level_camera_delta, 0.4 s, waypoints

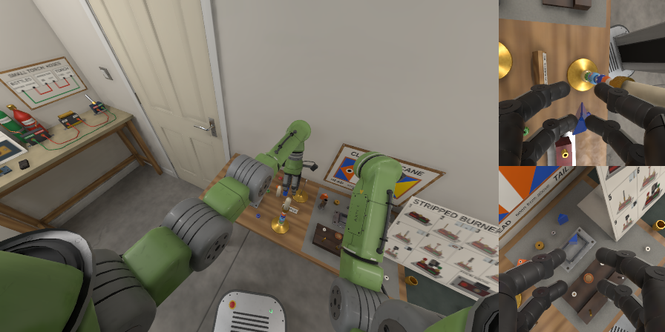R 434 530 300, 49 86 14, 28 -1 -96, 28, tips 18 -23 147, 18 22 146, -18 23 146, -18 -23 146. L 183 613 410, 1 93 -38, -46 -33 -82, 23, tips 18 19 147, 18 -19 147, -18 -11 145, -18 11 144. Base. Camera 831, 0 75 67, 100 0 0

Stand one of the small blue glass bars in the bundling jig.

R500500499500500500501t500499500i500500500m500500500r500500500 L550501453511497501501t500501500i500500500m500506498r500494498 B500500500
